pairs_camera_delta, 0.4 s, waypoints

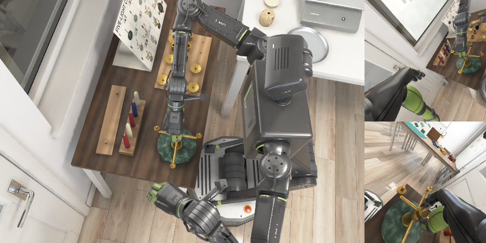R -21 49 1398, -4 42 91, -10 90 -42, 21, tips 16 28 124, 24 66 125, 7 63 125, -10 43 56, -22 41 51. L -28 236 1043, -5 40 91, 76 61 -23, 96, tips 15 12 123, 21 -106 124, 4 -106 125, -13 -107 122, -28 -104 102. Base. Camera 1448, 5 -41 -91

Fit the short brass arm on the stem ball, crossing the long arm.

R: position x=-1 y=+0 z=+0 grip=+3 thumb thumb_x=+0 thumb_y=-2 thumb_z=+0 index index_x=+0 index_y=+2 index_z=+0 middle middle_x=+0 middle_y=+2 middle_z=+0 ring ring_x=+0 ring_y=-1 ring_z=+0 little little_x=+1 little_y=-1 little_z=+1 | L: position x=+0 y=+0 z=+0 | base forward=+0 left=+0 turn_left=+0.0
